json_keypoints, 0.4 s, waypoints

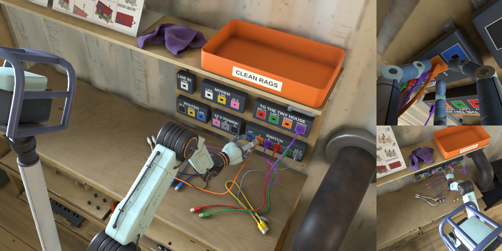R 704 -120 139, 93 -36 -6, 18 30 94, 34, tips 0 -23 147, 20 12 147, -23 16 147. Base. Camera -359 -457 1298, 61 37 -70, 52 -86 0
{"arm": {"points": [592.8, -76.1, 146.6, 699.6, -127.5, 113.9, 709.2, -111.5, 164.1], "thumb": [0.0, -22.7, 146.7], "index": [20.2, 12.1, 146.6], "middle": [-22.9, 16.1, 147.2]}, "base": [0.0, 0.0, 0.000]}

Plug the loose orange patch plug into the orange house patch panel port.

{"arm": {"points": [533.4, -32.8, 188.1, 633.2, -81.4, 136.1, 651.4, -64.4, 179.0], "thumb": [0.0, -23.2, 146.3], "index": [20.2, 11.1, 146.6], "middle": [-19.9, 11.1, 147.2]}, "base": [-0.1, 0.1, 0.000]}
